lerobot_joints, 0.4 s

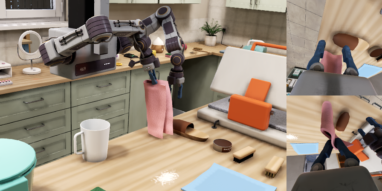R joints 120 -2 85 95 69 -11 -13, 352 86 265, 26 26 -93, -45 88 12, 3. L joints 137 36 28 115 49 -22 -113, 360 261 164, 0 0 -100, 100 0 0, 44. Torso joints 685. Base. Camera 1154 -1129 671, -55 78 -31, 80 59 6
{"right_j1.pos": 119.7, "right_j2.pos": -2.4, "right_j3.pos": 85.4, "right_j4.pos": 94.7, "right_j5.pos": 68.6, "right_j6.pos": -11.4, "right_j7.pos": -13.3, "right_grip.pos": 4, "left_j1.pos": 137.1, "left_j2.pos": 35.7, "left_j3.pos": 28.5, "left_j4.pos": 115.3, "left_j5.pos": 48.7, "left_j6.pos": -21.8, "left_j7.pos": -112.8, "left_grip.pos": 61, "t1.pos": 685.4, "forward.pos": 0.0, "left.pos": 0.0, "turn_left.pos": 0.0}

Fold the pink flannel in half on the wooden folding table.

{"right_j1.pos": 119.1, "right_j2.pos": -3.0, "right_j3.pos": 88.8, "right_j4.pos": 99.1, "right_j5.pos": 68.6, "right_j6.pos": -11.8, "right_j7.pos": 0.2, "right_grip.pos": 6, "left_j1.pos": 137.0, "left_j2.pos": 35.7, "left_j3.pos": 28.4, "left_j4.pos": 115.4, "left_j5.pos": 48.7, "left_j6.pos": -21.6, "left_j7.pos": -112.8, "left_grip.pos": 61, "t1.pos": 685.9, "forward.pos": 0.1, "left.pos": -0.2, "turn_left.pos": 0.0}
